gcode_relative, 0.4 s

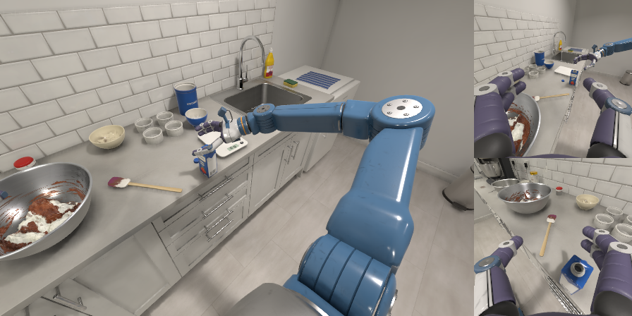R 600 -335 210, 64 68 -37, 74 -68 4, 94, tips 0 -57 146, 12 53 147, -12 53 147. L 595 115 351, 43 -90 -12, -90 -43 -3, 93, tips 0 58 146, 12 -52 147, -12 -52 147. Camera 139 -59 614, 52 -52 -68, -70 -72 1

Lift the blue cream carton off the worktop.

T1 G91 G1 X1.5 Y-13.1 Z-13.5 A-7.6 B10.5 C-11.2 S85.5
T1 M100 (thumb) 0.0 2.6 0.2
T1 M100 (index) 0.0 -2.3 -0.1
T1 M100 (middle) 0.0 -2.4 -0.1
T2 G91 G1 X11.1 Y-52.2 Z-69.4 A0.6 B0.7 C-4.3 S83.5
T2 M100 (thumb) 0.0 -2.3 -0.1
T2 M100 (index) 0.0 3.5 -0.2
T2 M100 (middle) 0.0 3.5 -0.2
